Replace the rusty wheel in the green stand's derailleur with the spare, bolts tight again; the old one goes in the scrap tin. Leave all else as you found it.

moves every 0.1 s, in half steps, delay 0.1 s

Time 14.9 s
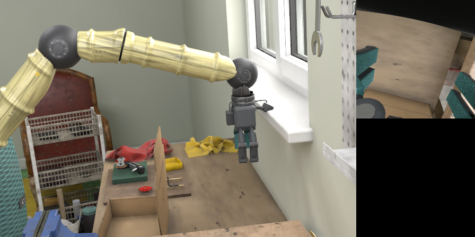C515 R538626607500600500499500400112e421539599

hold
R500498500
R500492500e500492500
R499484502e500484500
R499478502e500478500
R499472502e500472500
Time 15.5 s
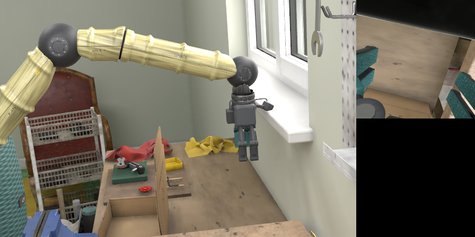C515 R538625607499600500499500400112e421537598

R500466500e500466500
R500458500e500462500
R500454500e500460500
R500450500e497458500
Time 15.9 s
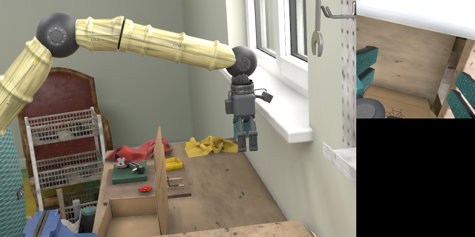C515 R538617607499600500499500400112e421530598

R500454500e497458500
R499456502e500458500
R499460502e500458500
R500460500e500460500
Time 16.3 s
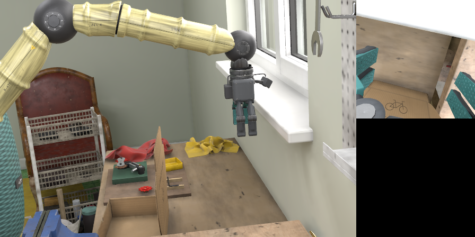C515 R538607607500600500499500400112e421521598

R500460500e500460500
R500458500e500460500
R500460500e500460500
R499460502e500460500
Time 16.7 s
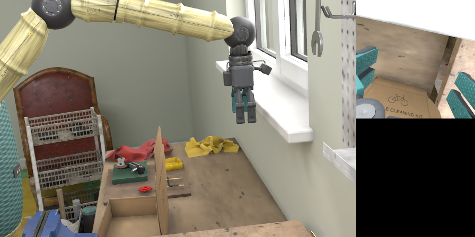C515 R538598607499600500499500400112e421512598

R499460502e500460500
R500460500e500460500
R500462500e500460500
R500460500e500460500
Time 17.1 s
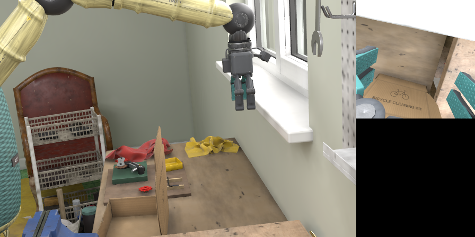C515 R538589607500600500499500400112e421503598

R500458500e500460500
R499458502e500460500
R499460502e500460500
R500462500e500460500
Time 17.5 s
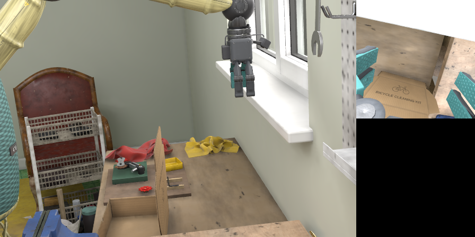C515 R538580607499600500499500400112e421494598

R500458500e500460500
R500458500e500460500
R499460502e500460500
R499464502e500460500
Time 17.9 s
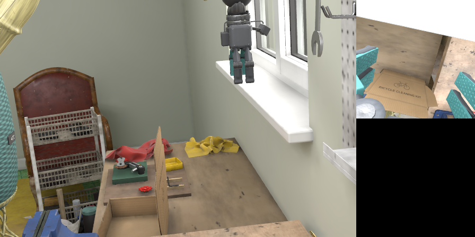C515 R538571607500600500499500400112e421485598

R500460500e500460500
R500456500e500460500
R500460500e500460500
R499462502e500460500
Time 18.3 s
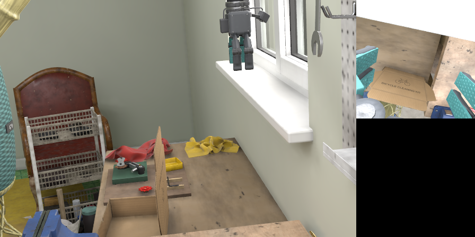C515 R538562607499600500499500400112e421476598

R499460502e500460500
R500460500e500460500
R500458500e500460500
R500460500e500460500
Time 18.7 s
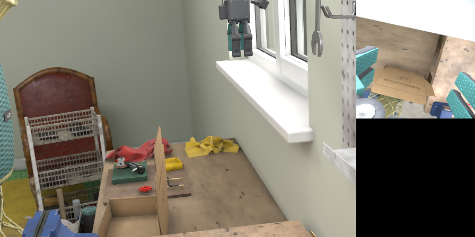C515 R538554607499600500499500400112e421467598

R500458500e500460500
R499458502e500460500
R499460502e500460500
R500462500e500460500
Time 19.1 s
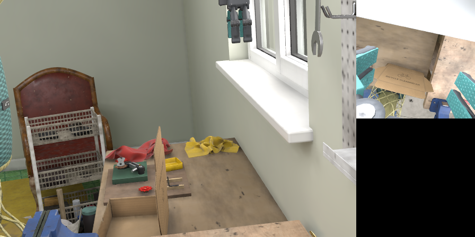C515 R538545607499600500499500400112e421458598

R500466500e502460501
R500470500e502460501
R499476502e503470500
R499484502e500482500
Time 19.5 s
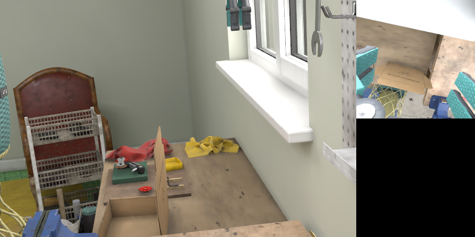C515 R538537607500600500499500400112e421450599

R500492500e500492500
R500494500
hold
hold
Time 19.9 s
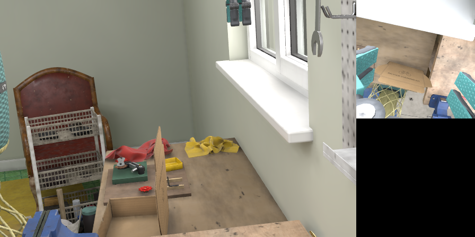C515 R538535607499600500499500400112e421447599

B499500503
B495500511
B488500524
R498498506 B482499538
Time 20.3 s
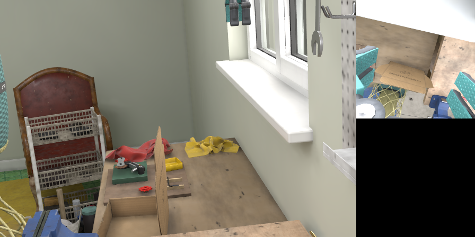C515 R537535612499600501501501400112e421447600

R495494509 B477499550
R497496510 B472499559
B468498566
R497498500 B466498572
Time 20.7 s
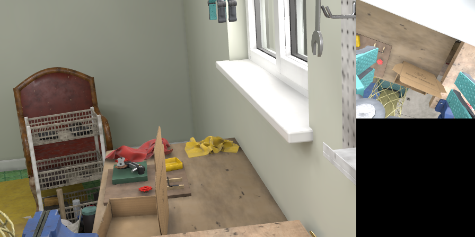C515 R528535648499600500517500402112e416447615

B465498573
B465498573
B466498570
B469498564
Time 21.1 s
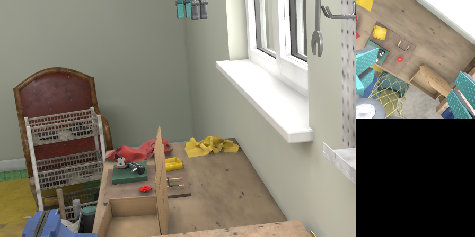C515 R506535695499600500539500408112e404447638

B473498556
R503500497 B478499545
B483499533
R504500495 B490499521
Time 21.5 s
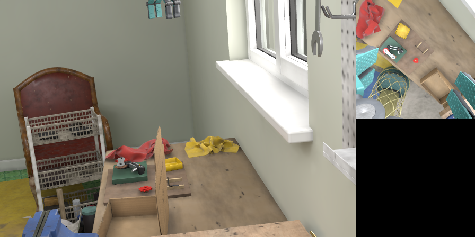C515 R484535724500600500553500415112e392447653

R504500495
R505502497
hold
hold
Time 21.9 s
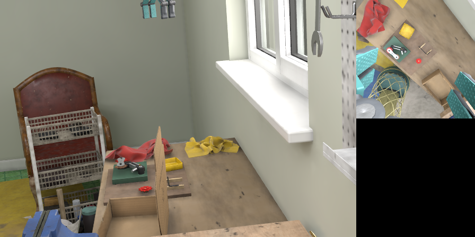C515 R481535727499600500555500417112e389447655

hold
hold
hold
hold
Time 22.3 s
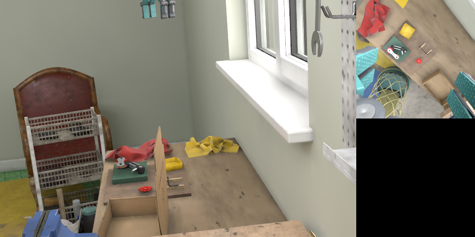C515 R481535727499600500555500417112e389447655

hold
hold
hold
R500504500
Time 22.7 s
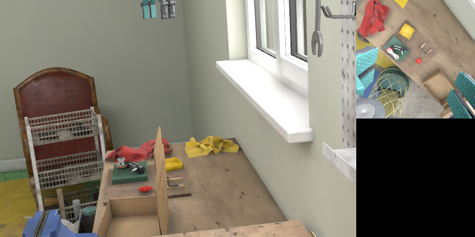C515 R481535727499600500555500417112e389447655

R500514500499498502500
R500526497497494503500e517510496
R498538496496492505500e525514492
R498552493495490506500e531520492
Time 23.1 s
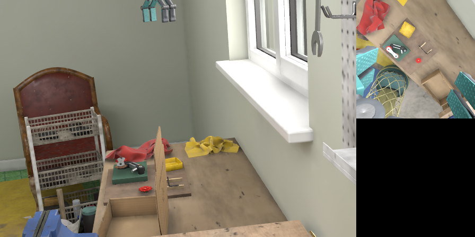C515 R481539727498600499558500418112e391448655

R496564492494488508500e537526490
R495572493494486508500e544530488
R492580494494484508500e549536486
R492588491494482510500e554542483
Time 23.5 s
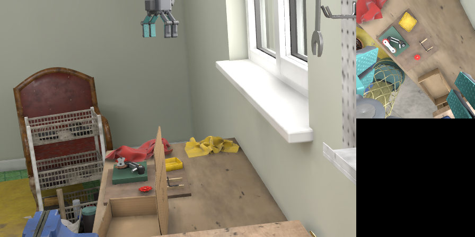C515 R480554725493600493565500424112e399454653

R489594488494480510500e558548481
R489598488495478509500e561552478
R486602488497476510500e563558475
R485602487497474510500e564564471
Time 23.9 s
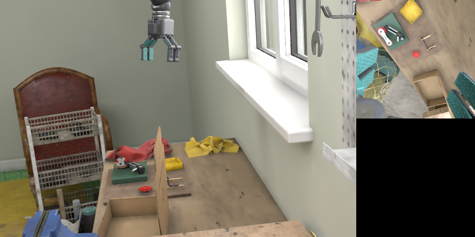C515 R478575723487598487577502436112e411464649

R483602486498472509500e564570468
R483602486499472510500e562574464
R485598487502474510500e562578461
R486596486505474507500e559578455
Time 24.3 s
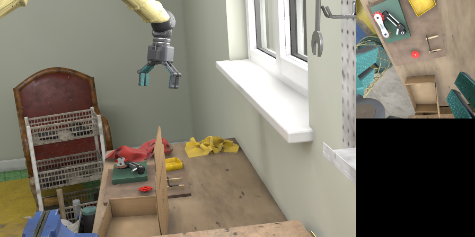C515 R474597720483597482588507453112e425479643

R486592486506472505500e556582453
R489586485506472505500e550584450
R493580484507476504500e545584449
R497576485510478501500e542584444
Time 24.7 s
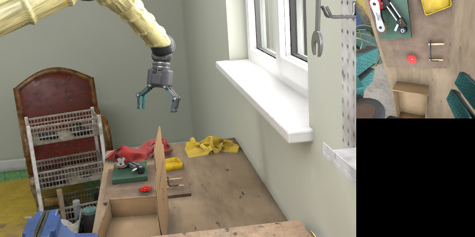C515 R472617716483597483596512473112e438498633

R500570484511478499500e538584443
R503562481510480498500e532582441
R508556481510482498500e525576443
R511552481511484496500e521572447
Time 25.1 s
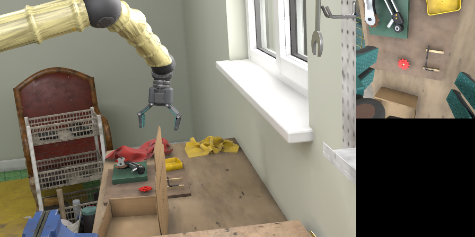C515 R473632713486598487599513490112e446516621

R514546480510486495500e515566445
R517540477509488492500e512562442
R519536477509490492500e510560445
R521530478508490494500e506552453
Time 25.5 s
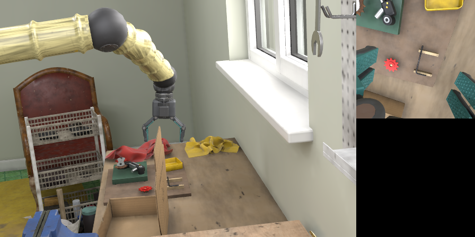C515 R476641708491599493600509501112e450531609

R518526479506492492500e505546457
R517522480506494492500
R518516481505494494500
R516512485502496494500
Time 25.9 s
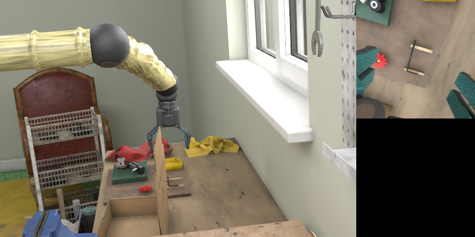C515 R481647703496600498600504507112e451540600

R512510486502498494500
R509508489503498497500
R506504492501498498500
Re498548472
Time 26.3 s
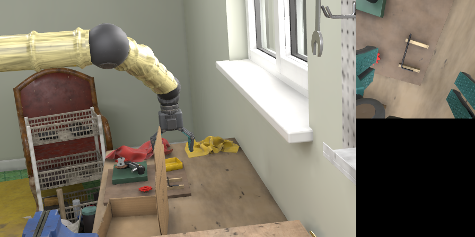C515 R484649701499600500600501510112e451540597

hold
Re498548475
Re498548475
Re498548475
Re498548475
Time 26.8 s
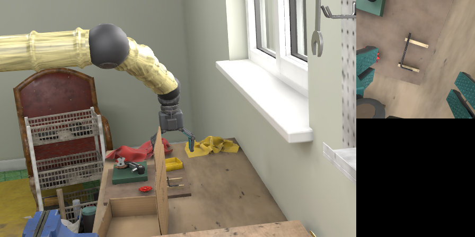C515 R484649700500600500600500510112e451540597

Re498548475
R496506499500500500460 B500500500
R491520498501500498460
R487538494501500498460
R482550493500502500460
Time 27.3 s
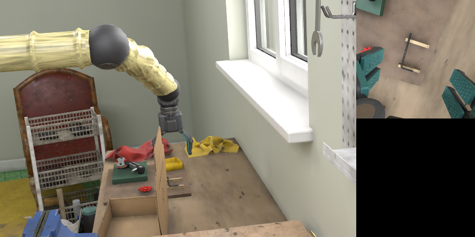C515 R483651700500600500600500510089e451541597

R480556493500502500460e498530499
R477560493500502500461e499534502
R478560492e499532504
R485550496e497526503
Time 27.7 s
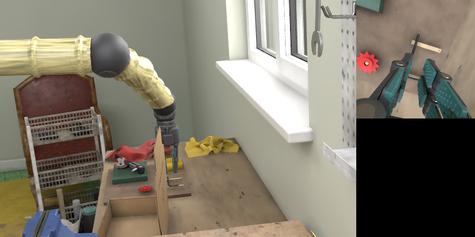C515 R479664699500600500600500508018e451547597

R493540496
R497528500500500497500
R496520499
R499506502
